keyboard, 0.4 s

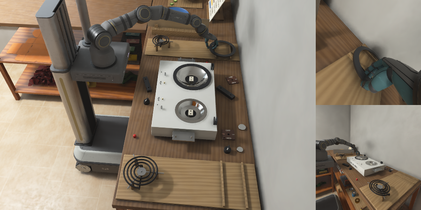R 322 1107 1480, 3 100 0, 99 -3 -11, 14, tips 12 27 104, 19 54 105, 4 54 103. Base. Camera 1140, 0 74 67, 100 0 0

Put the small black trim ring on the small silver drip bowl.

> r23 x14
